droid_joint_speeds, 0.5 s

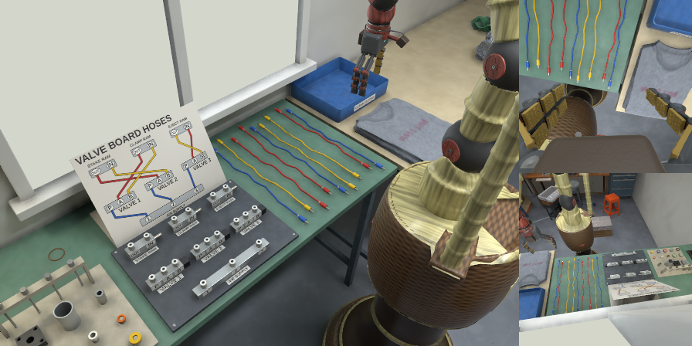R joints 36 -5 22 112 0 50 -36, 388 -249 323, -1 0 -100, 0 -100 0, 132. Torso joints 280. Base. Camera 21 906 1049, 40 -60 -69, -83 -55 -1

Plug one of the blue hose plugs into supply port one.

[0.00, 0.00, 0.00, 0.00, 0.00, 0.00, 0.00, 0.00, 0.000, 0.029, 0.029, 0.036]
